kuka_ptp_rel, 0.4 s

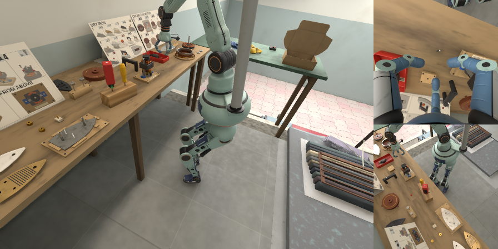R joints 47 18 105 10 52 -105, 307 -336 946, 0 1 -100, 61 79 1, 49, tips 0 -33 134, 29 17 134, -28 16 134. Torso joints 219. Base. Camera 193 950 1412, -7 -75 -66, -99 0 10

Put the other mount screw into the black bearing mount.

PTP_REL {A1 -0.51, A2 0.45, A3 0.59, A4 -0.44, A5 -1.31, A6 8.19}
GRIP(26.2)
SET_thumb({thumb_x 0.0, thumb_y 10.9, thumb_z -1.0})
SET_index({index_x -9.9, index_y -6.2, index_z -0.6})
SET_middle({middle_x 11.0, middle_y -6.2, middle_z -1.3})
